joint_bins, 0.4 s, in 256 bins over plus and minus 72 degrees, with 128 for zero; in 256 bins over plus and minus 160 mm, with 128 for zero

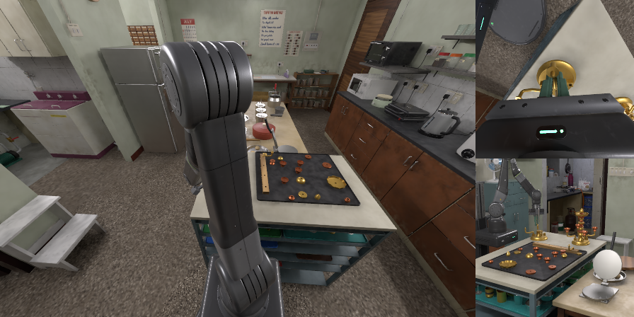R joints -37 21 120 -12 38 90, 361 113 97, 9 -9 -99, 69 72 -1, 9. Torso joints 505. Base. Camera -84 7 679, 79 6 -61, 7 -100 0

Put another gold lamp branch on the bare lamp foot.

129 134 130 126 120 130 0 128 128 128 128
